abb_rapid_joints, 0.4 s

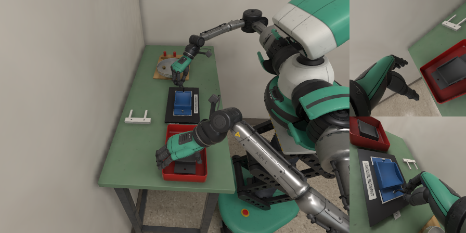R joints 116 80 -112 117 101 -41 -14, 491 -235 74, 7 10 -99, 70 70 11, 0, tips 15 38 124, 24 53 125, 5 53 125, -10 43 56, -22 42 51. L joints 95 83 -69 129 73 -77 46, 464 279 168, 0 0 -100, -100 1 0, 96, tips 15 10 124, 21 -102 125, 4 -104 125, -12 -104 121, -28 -102 104. Torso joints 212. Base. Camera 448 622 695, 6 -70 -71, -100 -7 -2
T_ROB_R: MoveAbsJ [116.4,80.3,-112.0,116.7,101.0,-41.5,-14.0], vmax, fine, tool0;
T_ROB_R: g_MoveTo 0.0;
T_ROB_R: Set_thumb [14.6,38.3,124.1];
T_ROB_R: Set_index [23.7,52.8,125.4];
T_ROB_R: Set_middle [5.2,53.5,125.1];
T_ROB_R: Set_ring [-10.0,43.2,56.2];
T_ROB_R: Set_little [-22.2,41.6,51.0];
T_ROB_L: MoveAbsJ [95.1,82.9,-69.1,129.0,73.3,-77.3,46.3], vmax, fine, tool0;
T_ROB_L: g_MoveTo 96.0;
T_ROB_L: Set_thumb [15.1,9.7,123.8];
T_ROB_L: Set_index [21.3,-102.1,125.5];
T_ROB_L: Set_middle [3.7,-103.8,125.3];
T_ROB_L: Set_ring [-12.4,-104.2,121.4];
T_ROB_L: Set_little [-27.6,-101.5,103.8];
Set_torso [212.1];
Set_base [0.0,0.0,0.0];

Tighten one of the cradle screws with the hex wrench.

T_ROB_R: MoveAbsJ [116.4,80.3,-112.0,116.7,101.2,-41.5,-14.1], vmax, fine, tool0;
T_ROB_R: Set_thumb [16.7,54.2,118.2];
T_ROB_R: Set_index [21.5,44.0,121.8];
T_ROB_R: Set_middle [5.1,45.7,121.2];
T_ROB_R: Set_ring [-10.1,43.4,55.7];
T_ROB_R: Set_little [-21.7,41.7,51.6];
T_ROB_L: Set_thumb [15.2,10.6,123.9];
T_ROB_L: Set_index [21.3,-103.1,125.6];
T_ROB_L: Set_middle [3.7,-103.3,125.5];
T_ROB_L: Set_ring [-12.3,-103.9,121.4];
T_ROB_L: Set_little [-27.9,-103.1,103.4];
Set_base [0.1,0.0,0.0];
